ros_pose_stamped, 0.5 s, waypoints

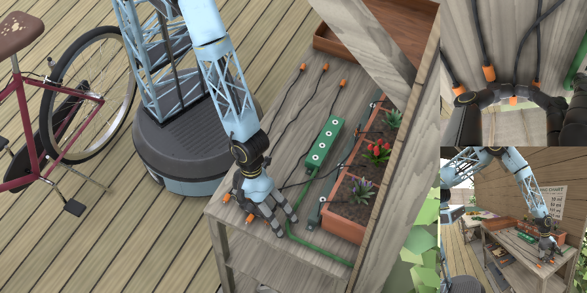R 766 -282 10, 18 -12 -98, 94 31 14, 0, tips 0 -11 158, 30 117 163, 0 10 160, -30 105 172. Camera 1364 -739 1506, -47 29 -83, 62 78 -8
pose: {position: {x: 0.7656, y: -0.2820, z: 0.0098}, orientation: {x: 0.588, y: 0.801, z: 0.005, w: 0.110}}
gripper: {position: 0.0000}
thumb: {thumb_x: 0.0000, thumb_y: -0.0107, thumb_z: 0.1582}
index: {index_x: 0.0303, index_y: 0.1172, index_z: 0.1628}
middle: {middle_x: 0.0000, middle_y: 0.0097, middle_z: 0.1596}
ring: {ring_x: -0.0303, ring_y: 0.1046, ring_z: 0.1717}

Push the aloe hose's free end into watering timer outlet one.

pose: {position: {x: 0.7688, y: -0.2269, z: 0.1086}, orientation: {x: 0.607, y: 0.788, z: 0.009, w: 0.102}}
thumb: {thumb_x: 0.0000, thumb_y: -0.0072, thumb_z: 0.1557}
index: {index_x: 0.0303, index_y: 0.1140, index_z: 0.1650}
middle: {middle_x: 0.0000, middle_y: 0.0041, middle_z: 0.1571}
ring: {ring_x: -0.0303, ring_y: 0.1143, ring_z: 0.1651}
